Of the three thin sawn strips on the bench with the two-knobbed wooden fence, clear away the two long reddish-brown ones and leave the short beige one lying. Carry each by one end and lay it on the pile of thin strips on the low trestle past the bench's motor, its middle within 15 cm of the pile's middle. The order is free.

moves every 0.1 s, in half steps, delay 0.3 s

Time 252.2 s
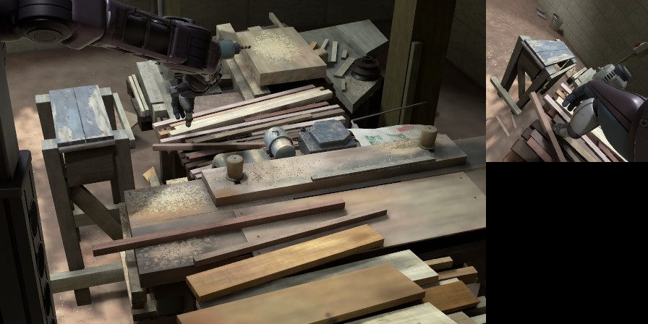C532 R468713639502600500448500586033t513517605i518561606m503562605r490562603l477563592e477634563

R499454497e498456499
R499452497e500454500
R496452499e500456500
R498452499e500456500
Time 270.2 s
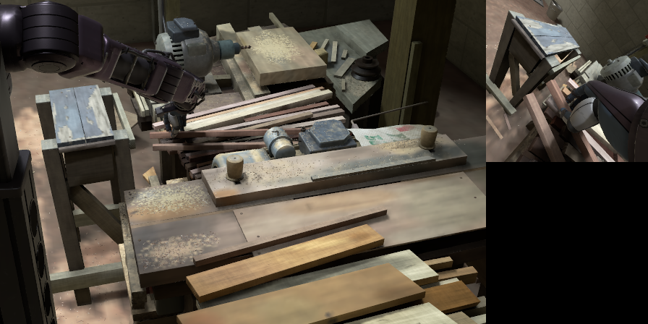C532 R462732649507600501453503588007t518540598i518563607m502556608r488551604l476563592e461655572

Rt501525480i499479495m501489496r501492497
Rt499513492i500490498m501495498r501497499
Rt500499500i500501500m500501500r500501500l500501500
Rt499497501i500503500m500503500r500503500l500503500
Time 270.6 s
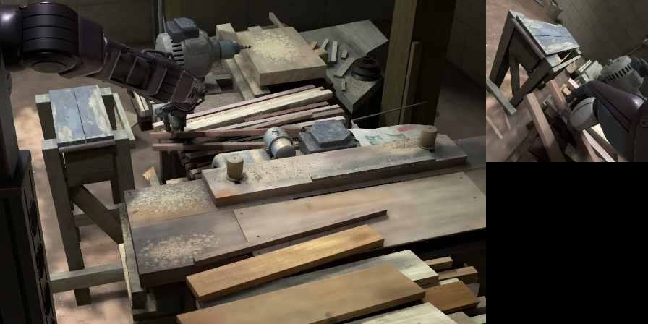C532 R462732649508600501453503588007t518540598i518563607m502556608r488551604l476563592e461655572

Rt499496501i500504500m500505500r500505500
R498498499t497488503i500505499m501509498r500511499l500504500
Rt495482505i500502499m501507498r501507499l501503500
Rt495484505i499499499m501504497r501505498l501499500
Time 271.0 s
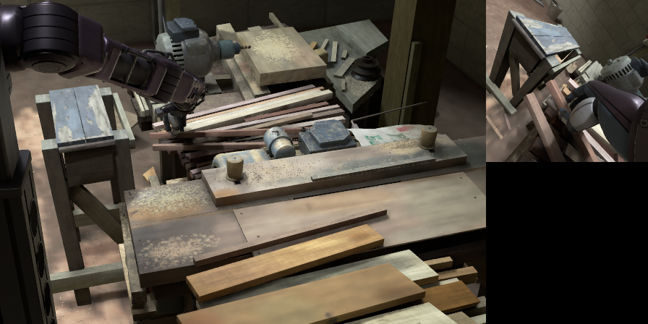C532 R462732648507600501453503588010t519538598i518565607m502557608r488552604l476564592e461655572

Rt497491503i499497499m501499498r501501499l501496500
Rt498497501i500495500m501497499l500495500
R498498499t499499500m500496500r500499500
R497498501i500496500
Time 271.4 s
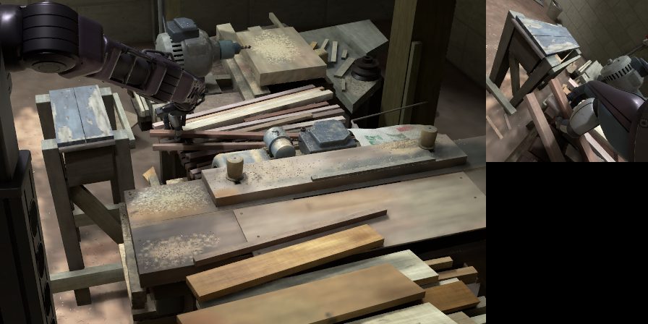C532 R462732649507600501453503588032t515522603i518568606m503565606r489561603l476568592e461655572

Ri500499499
R496498501i500499499
R497498501i500498500
R497492501
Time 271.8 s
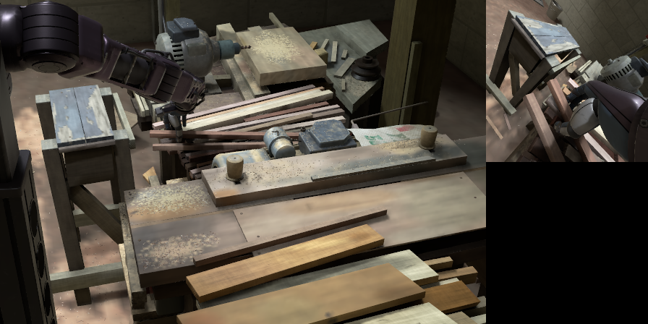C532 R462733649507600501453503588031t513519604i518563606m503561605r489561602l476563592e460655573

R498482499
R499468497
R499456497
R500440494
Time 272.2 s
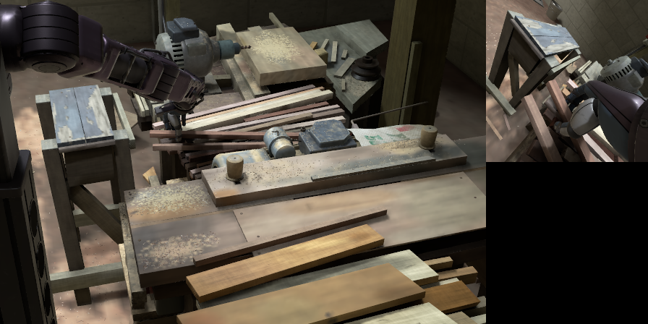C532 R461732650507600501453503588030t513519604i518561605m503560605r489560602l476563592e460654573

R504426487
R507424477
R509432473
R508442475
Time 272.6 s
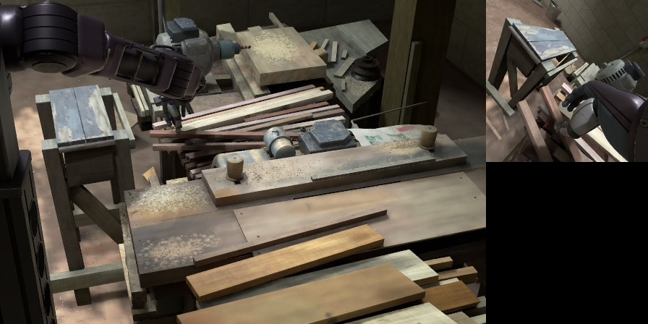C532 R461724649508600501453503588029t513519604i518560605m503560605r489560602l476563592e469650570

R507452477e538466479
R506464483
R504474487
R502484492
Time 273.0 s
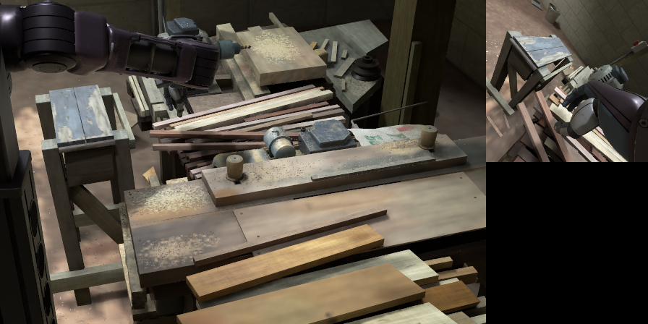C532 R463711645508600501453503588029t513519604i518560605m503560605r489560602l476563592e481642563

R499492496
hold
hold
hold
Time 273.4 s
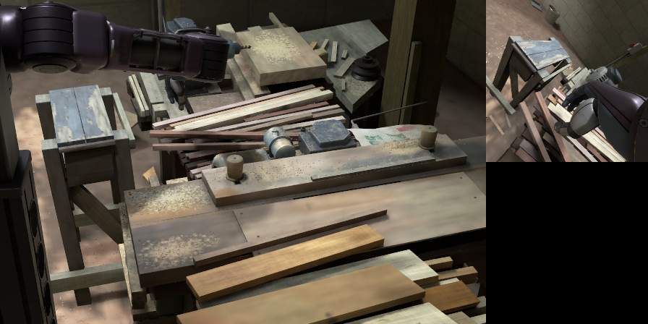C532 R465705642508600501453503588029t513519604i518560605m503560605r489560602l476563592e485638561

hold
hold
hold
hold
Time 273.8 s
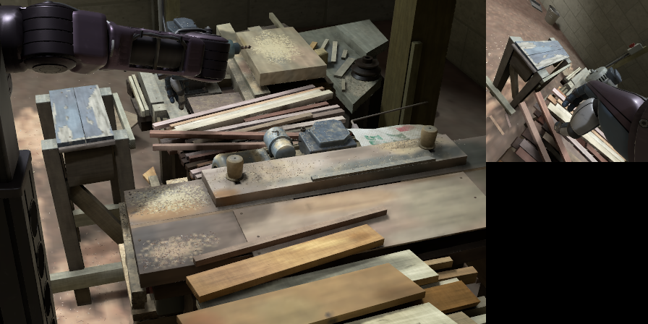C532 R465705642508600501453503588029t513519604i518560605m503560605r489560602l476563592e486638561

hold
hold
hold
hold
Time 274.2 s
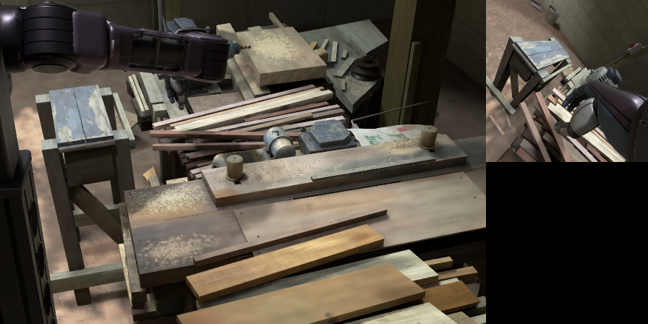C532 R465705642508600501453503588029t513519604i518560605m503560605r489560602l476563592e486638561

done
